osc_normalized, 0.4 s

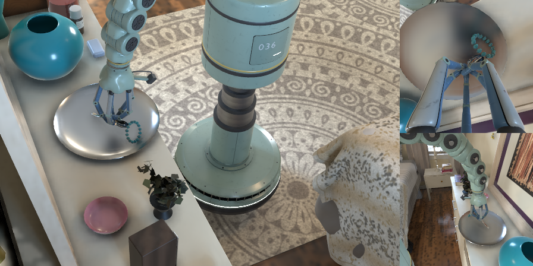R 205 -534 41, 3 -12 -99, 24 -96 12, 0, tips 0 -3 190, -11 3 179, 2 3 190, -6 8 193, -9 -3 193. Camera 1287 -854 1275, -58 32 -75, 42 90 6

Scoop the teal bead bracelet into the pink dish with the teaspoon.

[0.010, 0.012, 0.003, 0.008, -0.008, -0.002, 1.00, 0.000, 0.000, 0.000, 0.019, -0.007, 0.010, 0.000, 0.000, 0.000, 0.010, -0.013, -0.007, -0.025, -0.010, 0.009]
